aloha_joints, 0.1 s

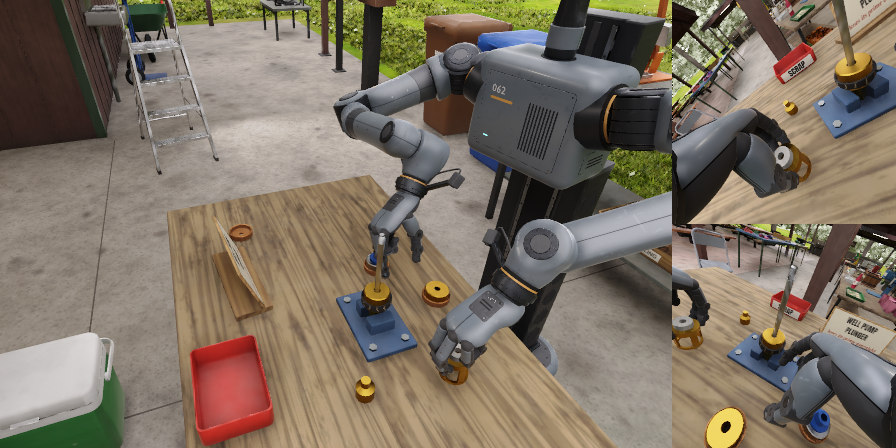R joints 57 39 -53 112 -140 81 -94, 498 60 85, -1 32 -95, 99 -10 -5, 41, tips 17 7 124, 27 85 125, 6 44 75, -13 40 67. L joints 97 91 -123 127 42 -36 78, 548 269 66, -1 0 -100, -100 8 1, 38, tips 16 -20 123, 26 -75 125, 6 -74 124, -14 -42 56. Torso joints 603. Base. Camera 947 520 625, -45 -68 -58, -84 54 1
[1.693, 1.592, -2.145, 2.216, 0.727, -0.625, 1.361, 0.40, 0.016, -0.020, 0.123, 0.026, -0.075, 0.125, 0.006, -0.074, 0.124, -0.014, -0.042, 0.056, 0.992, 0.686, -0.929, 1.948, -2.443, 1.416, -1.644, 0.42, 0.017, 0.007, 0.124, 0.027, 0.085, 0.125, 0.006, 0.044, 0.075, -0.013, 0.040, 0.067, 0.603, 0.000, 0.000, 0.000]

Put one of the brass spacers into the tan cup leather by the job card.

[1.695, 1.594, -2.145, 2.218, 0.729, -0.626, 1.359, 0.24, 0.019, -0.044, 0.117, 0.025, -0.063, 0.123, 0.006, -0.062, 0.120, -0.014, -0.042, 0.056, 1.026, 0.698, -0.909, 1.858, -2.436, 1.436, -1.636, 0.43, 0.017, 0.007, 0.124, 0.027, 0.085, 0.125, 0.006, 0.044, 0.075, -0.013, 0.040, 0.067, 0.603, 0.000, 0.000, 0.000]
